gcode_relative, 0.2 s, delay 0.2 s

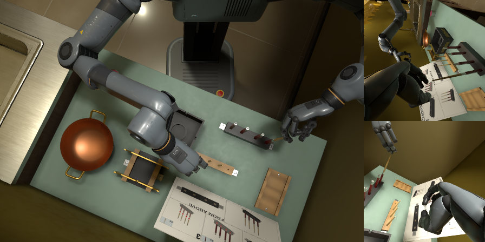R 568 -87 287, 9 12 -99, 64 75 14, 4, tips 17 32 108, 25 60 109, 6 44 75, -13 40 67. L 498 226 287, 76 -4 -64, 6 100 0, 22, tips 16 -28 123, 25 -69 125, 6 -65 125, -13 -40 67. Base. Camera 594 -114 1159, -16 0 -99, 0 100 0

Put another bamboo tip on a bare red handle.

T1 G91 G1 X0.0 Y0.0 Z0.0 A0.0 B0.0 C0.0 S3.3
T2 G91 G1 X12.6 Y-15.9 Z0.3 A-0.3 B0.5 C-7.7 S20.8
